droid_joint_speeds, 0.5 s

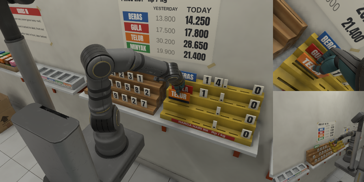R joints -27 -10 -62 127 31 25 -57, 411 -175 1006, 7 0 -100, 99 -8 7, 0, tips 12 32 104, 13 47 106, 5 36 60. Torso joints 542. Base. Camera -345 -439 1585, 68 46 -57, 51 -86 -9

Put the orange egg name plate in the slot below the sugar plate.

[-0.28, 0.15, -0.32, 0.06, 0.41, -0.06, -0.40, 1.00, 0.000, 0.000, 0.000, 0.000, 0.000, 0.000, 0.000, 0.000, 0.000, 0.000, 0.000, 0.000, 0.000]
